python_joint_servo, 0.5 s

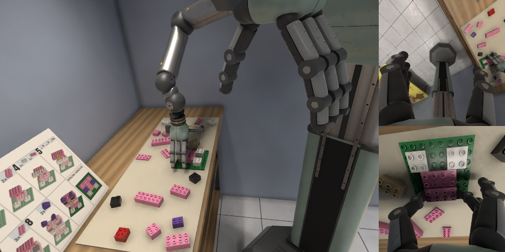R joints 17 80 -61 111 -51 -24 70, 288 -434 40, -1 -1 -100, 78 63 -1, 56, tips 0 -40 145, 23 78 145, 0 34 146, -23 78 145. L joints 132 19 -110 114 -69 34 -86, 440 51 453, 0 0 -100, 0 -100 0, 126, tips 0 76 145, 23 -74 147, 0 -74 147, -23 -74 147. Torso joints 885. Base. Camera 673 204 555, -50 -73 -46, -79 60 -11
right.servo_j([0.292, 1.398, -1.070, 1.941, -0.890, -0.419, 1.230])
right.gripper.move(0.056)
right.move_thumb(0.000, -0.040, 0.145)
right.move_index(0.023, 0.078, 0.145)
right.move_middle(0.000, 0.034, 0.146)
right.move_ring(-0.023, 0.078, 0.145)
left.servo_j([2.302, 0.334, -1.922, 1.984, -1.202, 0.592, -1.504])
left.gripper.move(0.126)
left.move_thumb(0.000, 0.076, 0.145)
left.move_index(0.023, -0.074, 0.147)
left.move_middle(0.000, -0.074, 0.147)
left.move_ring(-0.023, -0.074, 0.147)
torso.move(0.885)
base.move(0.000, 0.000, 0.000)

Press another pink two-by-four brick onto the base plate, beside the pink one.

right.servo_j([0.274, 1.378, -1.080, 1.900, -0.848, -0.414, 1.192])
right.gripper.move(0.041)
right.move_thumb(0.000, -0.004, 0.134)
right.move_middle(0.000, -0.016, 0.122)
right.move_ring(-0.023, 0.079, 0.145)
left.servo_j([2.300, 0.327, -1.924, 1.974, -1.202, 0.594, -1.507])
